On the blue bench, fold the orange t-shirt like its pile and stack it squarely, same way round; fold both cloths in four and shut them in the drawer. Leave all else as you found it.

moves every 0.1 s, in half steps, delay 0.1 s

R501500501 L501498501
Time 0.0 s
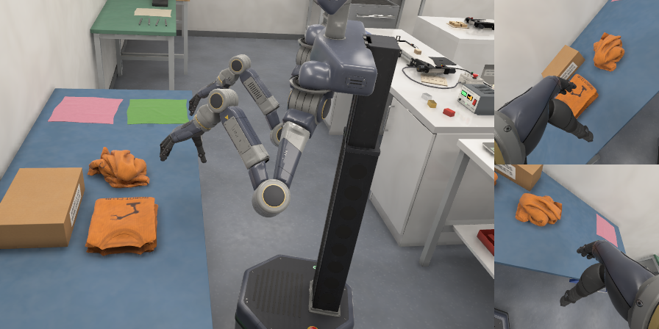C531 R479684644500600500401500516096t515488623i521606624m504606625r487607622l472604602e551687615 L468676547500600500599500484096t515512623i521394624m504394625r487393622l472396602e532672494

B502497502
R503498503 B509490509
B518482518
B526473526
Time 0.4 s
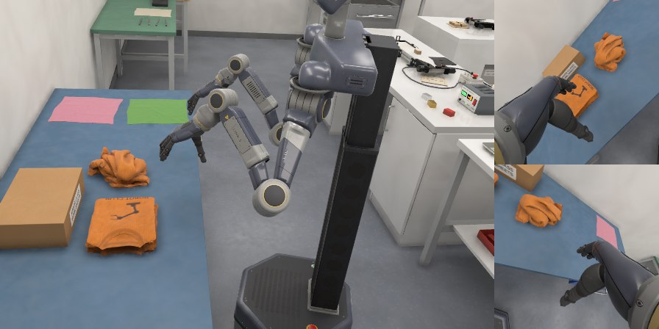C531 R475684645500600501401500513096t515488623i521606624m504606625r487607622l472604602e547687619 L467675548500600501599500487096t515512623i521394624m504394625r487393622l472396602e531672497

B533466532
B539461537
B542458540
B543456542
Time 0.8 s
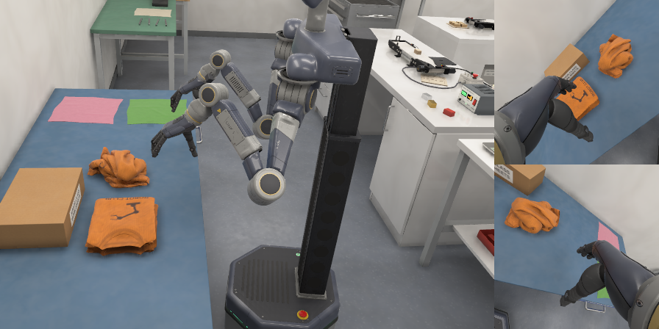C531 R455684652500600500400500502096t515488623i521606624m504606625r487607622l472604602e530687633 L458676555500600500600500498096t515512623i521394624m504394625r487393622l472396602e528672511

B543457541
B540460538
B535465534
B528471528
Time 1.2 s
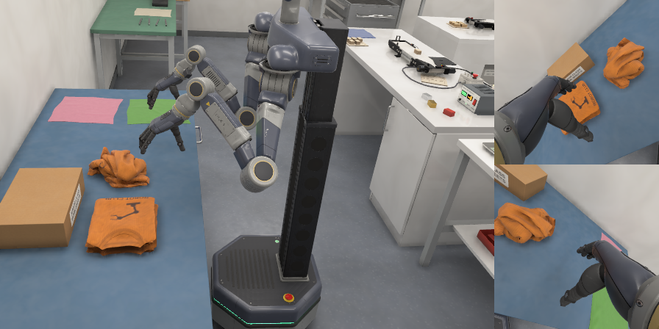C531 R433684656501600500401501490096t515488623i521606624m504606625r487607622l472604602e511687646 L448676561500600500599500510096t515512623i521394624m504394625r487393622l472396602e524672525

L507498498 B521479521
B512487512
hold
R506498497
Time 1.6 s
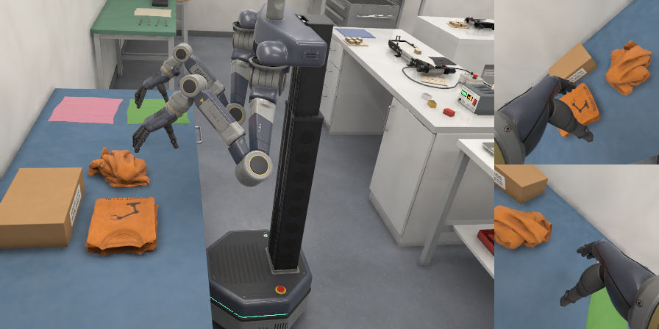C531 R426684657501600500401501486096t515488623i521606624m504606625r487607622l472604602e504687651 L445676562500600500599500514096t515512623i521394624m504394625r487393622l472396602e522672529

hold
hold
hold
hold
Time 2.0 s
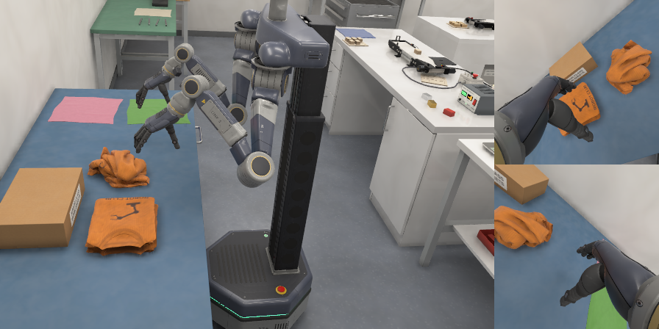C531 R427684656500600500401500486096t515488623i521606624m504606625r487607622l472604602e504687650 L445676561500600500599500514096t515512623i521394624m504394625r487393622l472396602e522672529

hold
hold
L499508516t500499500i500501500m500502500r500502500l500501501
L489520534t500495501i500503501r500506500l500504502
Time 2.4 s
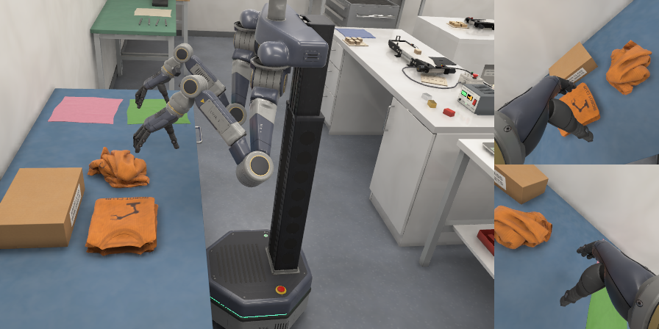C531 R427684657500600500401500486096t515488623i521606624m504606625r487607622l472604602e504687650 L445677563500600500599500514096t515512623i521395624m504394625r487394622l472396602e521672530

L481534551t500481504i500510503m500506501r500507500l500504502
L476548563t500490501i500510501m500507500r500506500l500503502
L477556564t500490500i500512500m500512500r500511500l500505503
L477556561t500495498m500511499r500509500e482520524
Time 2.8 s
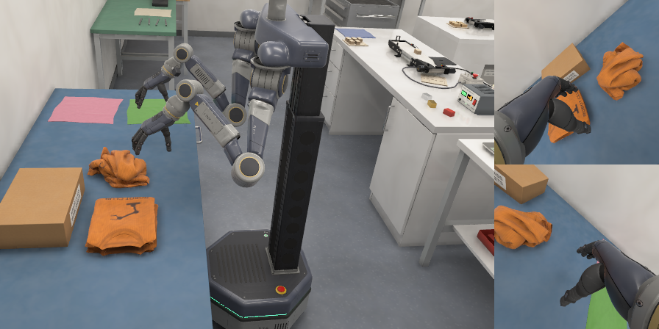C531 R426684657500600500401501486096t515488623i521606624m504606625r487607622l472604602e504687650 L440687575501600500599499514078t515498625i521407626m504403625r488403622l472401605e516677535

L478560554t500493499i500508499m500512500r500512500l501508503
L478562548t500490500i500511500m500512500r500512500l501509503
L478566546t500494500i500510500m500511500r500510500l500509502
L478568540t500496500i500505500m500505500r500505500l500509501
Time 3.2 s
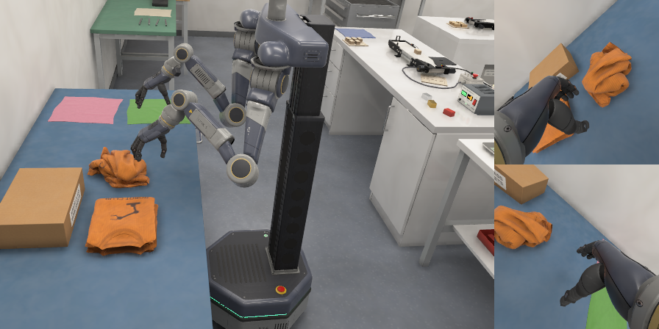C531 R426684657500600500401500486096t515488623i521606624m504606625r487607622l472604602e504687651 L434701586501600500599499514055t515488625i521419626m504418625r488418622l473412609e513682541

L478572534t500497500i500504500m500505500r500504500e502516521
L481572529t500497500i500504500m500504500r500504500l500505500e502514518
R501500501 L486558520t500496500l500504500
L490540513t500498500m500501500
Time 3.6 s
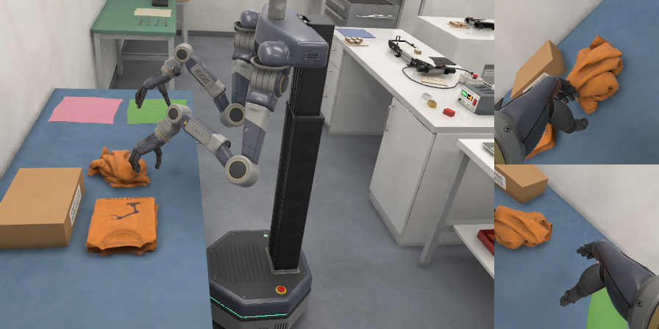C531 R426684657500600500401500486096t515488623i521606624m504606625r487607622l472604602e504687651 L430716592501600500599499514047t515485624i521423626m504423625r488422622l472419609e514685546

L496520507t500489498i500506499m500503499r500506500l500508500
L500504503t500498500i500501500m500501500r500501500l500501500
Li500499500r500499500
hold
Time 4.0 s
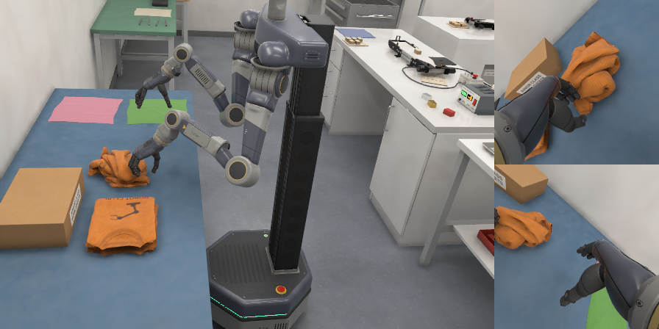C531 R426684657500600500401500486096t515488623i521606624m504606625r487607622l472604602e504687650 L429719593500600500599500514040t515481624i521426625m504424625r488425622l472423609e514686547

Lm500499500
Lt500501500
L503498503
hold
hold
L501498501
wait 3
L501500501
L501504501
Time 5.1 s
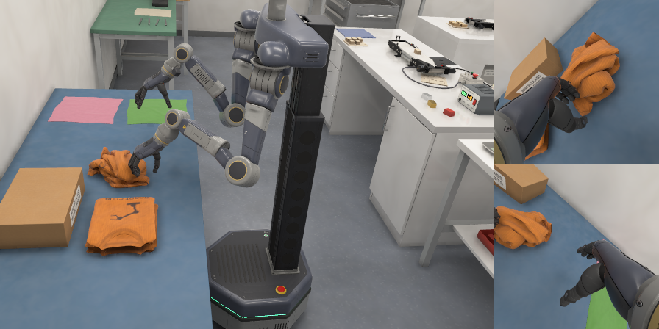C531 R426684657500600500401500486096t515488623i521606624m504606625r487607622l472604602e504687651 L429719593500600500599500514043t515483624i521424625m504424625r488423622l472422609e514686547

L501508501
L501510501
L501510501
L501510501
